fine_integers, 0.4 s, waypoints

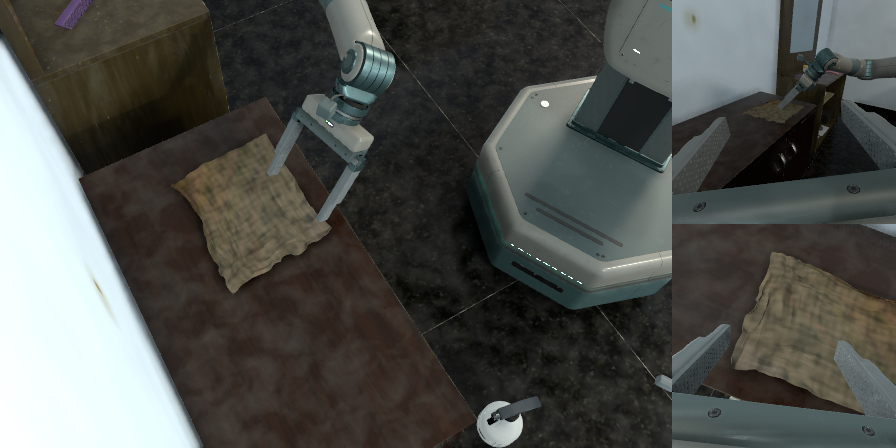R 638 -448 602, 60 -14 -79, -21 -98 1, 119. L 630 176 807, 4 -100 -7, -98 -5 21, 128. Camera 1133 -57 1664, -40 -25 -88, -55 83 1
63845,-44805,60184,28820,-3083,9927,11949,62959,17569,80736,13840,-10737,10482,12800

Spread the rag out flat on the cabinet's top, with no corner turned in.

63659,-50078,64858,29405,-1342,10170,12800,62953,17552,80728,13840,-10742,10489,12800
